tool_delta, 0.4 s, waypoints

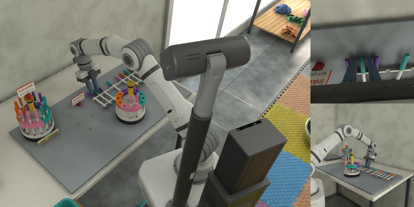R -236 1000 1079, 23 95 -20, 65 0 76, 22. Base. Camera 1033, 4 70 71, 100 -6 0

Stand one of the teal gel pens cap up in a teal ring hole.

R501500501500500500485 B500500500
